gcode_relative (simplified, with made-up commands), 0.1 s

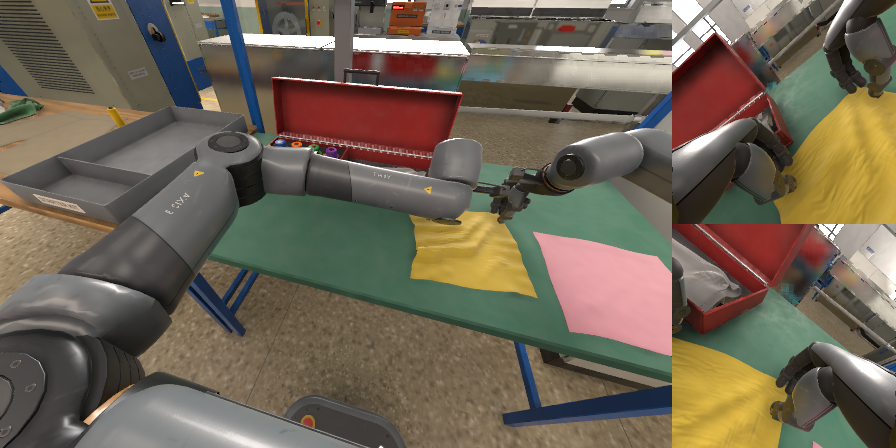R 637 -284 27, -8 2 -100, 100 -3 -8, 19, tips 17 29 123, 25 65 125, 6 65 125, -13 40 67. L 602 -110 28, 1 -1 -100, -100 2 -1, 12, tips 17 -32 124, 25 -61 124, 6 -61 124, -13 -40 67. Base. Head 14 46. Camera 129 20 418, 68 17 -72, 25 -97 0

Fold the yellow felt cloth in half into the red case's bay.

T1 G91 G1 X-0.4 Y0.2 Z0.4 A0.0 B0.0 C0.0 S20.8
T1 M100 (thumb) -0.3 -2.9 0.0
T1 M100 (index) 1.2 2.7 0.4
T1 M100 (middle) 0.0 3.1 0.1
T2 G91 G1 X-0.5 Y0.2 Z0.4 A0.0 B0.0 C0.0 S12.8
